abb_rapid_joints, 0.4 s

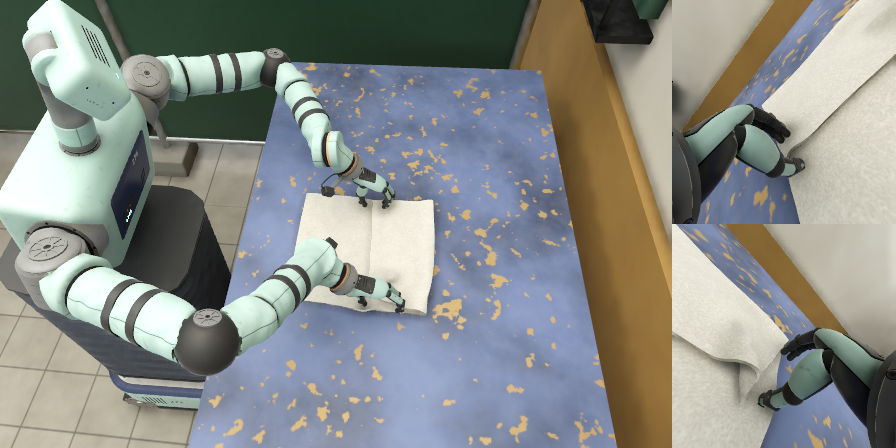R joints 102 49 -104 98 -163 72 -94, 634 -131 22, 21 -3 -98, 97 -14 21, 61, tips 12 3 104, 18 76 105, 3 77 105. L joints 75 51 -65 99 63 -83 94, 612 136 17, 5 0 -100, -100 1 -5, 34, tips 13 -16 104, 17 -63 105, 4 -63 106. Torso joints 167. Base. Camera 612 -588 979, -8 56 -82, 100 8 -4
T_ROB_R: MoveAbsJ [102.2,48.7,-104.3,98.1,-162.8,72.1,-93.7], vmax, fine, tool0;
T_ROB_R: g_MoveTo 61.0;
T_ROB_R: Set_thumb [11.6,2.9,104.5];
T_ROB_R: Set_index [17.5,76.3,105.4];
T_ROB_R: Set_middle [3.4,76.6,104.8];
T_ROB_L: MoveAbsJ [74.7,50.5,-64.7,99.3,62.8,-83.3,94.0], vmax, fine, tool0;
T_ROB_L: g_MoveTo 34.4;
T_ROB_L: Set_thumb [12.9,-15.7,104.4];
T_ROB_L: Set_index [17.2,-62.6,105.0];
T_ROB_L: Set_middle [3.6,-62.8,105.6];
Set_torso [167.4];
Set_base [0.0,0.0,0.0];

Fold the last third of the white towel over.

T_ROB_R: MoveAbsJ [102.0,49.3,-104.5,98.4,-163.3,71.7,-93.6], vmax, fine, tool0;
T_ROB_R: g_MoveTo 61.8;
T_ROB_R: Set_thumb [9.7,1.9,104.5];
T_ROB_R: Set_index [17.5,76.5,105.4];
T_ROB_R: Set_middle [3.4,76.8,104.9];
T_ROB_L: MoveAbsJ [74.6,50.5,-64.8,99.1,62.8,-83.3,93.9], vmax, fine, tool0;
T_ROB_L: g_MoveTo 35.4;
T_ROB_L: Set_thumb [12.4,-15.0,104.1];
T_ROB_L: Set_index [18.2,-62.6,105.0];
T_ROB_L: Set_middle [2.6,-63.7,105.6];
